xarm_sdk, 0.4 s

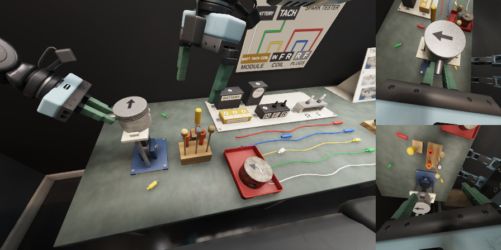R 468 -70 329, -11 21 -97, -90 -44 1, 110. L 507 163 231, 1 -65 -76, -100 -1 0, 19. Base. Head -9 46. Camera 213 -12 470, 68 -11 -72, -15 -99 0
right.set_servo_cartesian([467.6, -70.4, 328.5, 179.6, 14.0, -64.2])
right.set_gripper_position(848)
left.set_servo_cartesian([506.7, 163.0, 230.8, -179.7, -40.6, -89.6])
left.set_gripper_position(149)
base.move(0.0, 0.0, 0.0)
head.move(-8.9, 46.2)

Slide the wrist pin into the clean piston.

right.set_servo_cartesian([467.8, -70.4, 328.4, 179.7, 14.1, -64.1])
left.set_servo_cartesian([507.7, 162.8, 230.8, -179.7, -40.6, -89.6])
left.set_gripper_position(311)
base.move(0.0, -0.2, 0.0)
head.move(-8.8, 46.2)
